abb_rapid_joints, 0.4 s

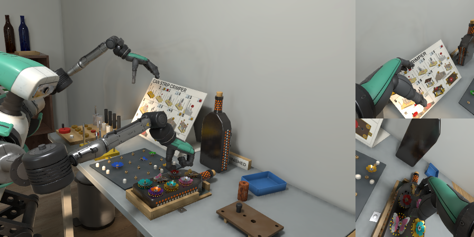R joints 134 58 -101 93 87 -63 26, 670 -256 79, 0 0 -100, 98 20 0, 10, tips 17 29 105, 18 65 106, 6 43 73, -10 40 65, -21 39 59. L joints 141 55 -81 80 92 -75 35, 666 265 295, 20 -31 -93, -98 -4 -19, 96, tips 15 12 123, 21 -106 124, 4 -106 125, -13 -107 122, -28 -104 102. Torso joints 75. Base. Camera 354 -1146 555, 31 90 -30, 95 -31 4
T_ROB_R: MoveAbsJ [134.4,57.6,-101.1,92.7,86.6,-63.3,25.9], vmax, fine, tool0;
T_ROB_R: g_MoveTo 10.1;
T_ROB_R: Set_thumb [17.3,29.0,105.3];
T_ROB_R: Set_index [17.7,64.7,106.3];
T_ROB_R: Set_middle [6.2,43.3,73.4];
T_ROB_R: Set_ring [-9.6,40.0,65.2];
T_ROB_R: Set_little [-21.4,38.7,58.9];
T_ROB_L: MoveAbsJ [141.1,55.2,-81.0,80.2,91.6,-74.7,35.4], vmax, fine, tool0;
T_ROB_L: g_MoveTo 96.0;
T_ROB_L: Set_thumb [15.1,12.0,123.1];
T_ROB_L: Set_index [21.1,-105.7,124.2];
T_ROB_L: Set_middle [4.0,-106.2,125.3];
T_ROB_L: Set_ring [-12.5,-106.9,121.5];
T_ROB_L: Set_little [-28.1,-104.4,102.2];
Set_torso [75.3];
Set_base [0.0,0.0,0.0];

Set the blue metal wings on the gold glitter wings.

T_ROB_R: MoveAbsJ [132.6,51.9,-98.2,98.0,88.8,-61.9,24.2], vmax, fine, tool0;
T_ROB_R: g_MoveTo 15.5;
T_ROB_R: Set_thumb [17.2,25.4,105.9];
T_ROB_R: Set_index [17.0,68.7,107.4];
T_ROB_R: Set_middle [6.4,43.4,73.8];
T_ROB_R: Set_ring [-9.9,40.0,65.9];
T_ROB_R: Set_little [-21.4,39.0,59.7];
Set_base [-0.1,0.0,0.0];
